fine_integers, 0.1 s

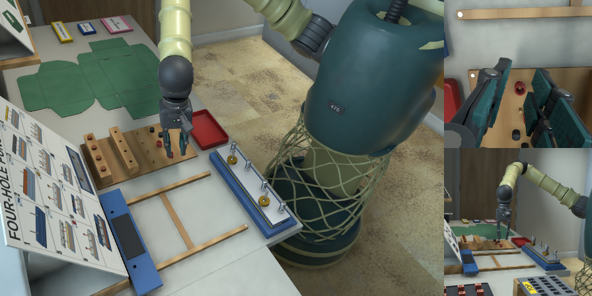R 696 -217 81, 0 1 -100, 84 -55 0, 27. Base. Camera 1132 300 756, -55 -45 -70, -70 71 11
69591,-21722,8070,-27574,-14928,-103,2658,0,0,0

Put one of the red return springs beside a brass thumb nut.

69927,-23227,7231,-27823,-14634,-87,2658,-8,7,-2
